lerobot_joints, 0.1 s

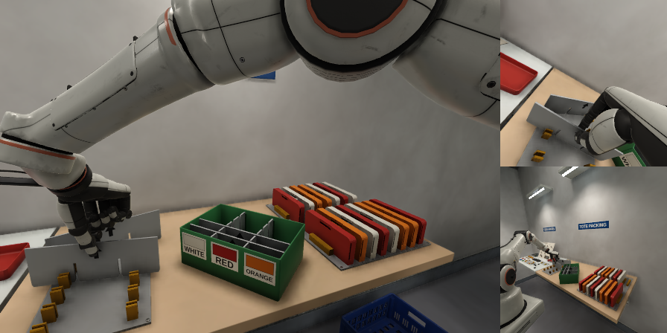R joints -32 59 55 -63 63 70, 810 321 90, 7 -4 -100, 86 -51 8, 0, tips 22 55 176, 23 74 178, 9 61 101, -14 57 90, -30 57 81. Torso joints 542. Base. Camera 220 375 395, 74 -63 -24, -64 -77 2
{"j1.pos": -31.9, "j2.pos": 59.0, "j3.pos": 55.1, "j4.pos": -63.5, "j5.pos": 63.3, "j6.pos": 70.0, "grip.pos": 0, "thumb_x.pos": 21.5, "thumb_y.pos": 55.1, "thumb_z.pos": 176.3, "index_x.pos": 23.4, "index_y.pos": 74.1, "index_z.pos": 178.1, "middle_x.pos": 9.0, "middle_y.pos": 61.0, "middle_z.pos": 100.9, "ring_x.pos": -13.7, "ring_y.pos": 56.9, "ring_z.pos": 90.2, "little_x.pos": -29.9, "little_y.pos": 56.6, "little_z.pos": 80.5, "t1.pos": 541.5, "forward.pos": 0.0, "left.pos": 0.0, "turn_left.pos": 0.0}

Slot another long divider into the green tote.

{"j1.pos": -31.9, "j2.pos": 56.3, "j3.pos": 55.0, "j4.pos": -62.8, "j5.pos": 65.6, "j6.pos": 66.7, "grip.pos": 0, "thumb_x.pos": 23.4, "thumb_y.pos": 72.6, "thumb_z.pos": 170.1, "index_x.pos": 26.4, "index_y.pos": 57.0, "index_z.pos": 171.7, "middle_x.pos": 9.0, "middle_y.pos": 61.1, "middle_z.pos": 96.4, "ring_x.pos": -13.7, "ring_y.pos": 56.9, "ring_z.pos": 86.2, "little_x.pos": -29.0, "little_y.pos": 57.2, "little_z.pos": 78.2, "t1.pos": 541.8, "forward.pos": 0.0, "left.pos": 0.0, "turn_left.pos": 0.0}
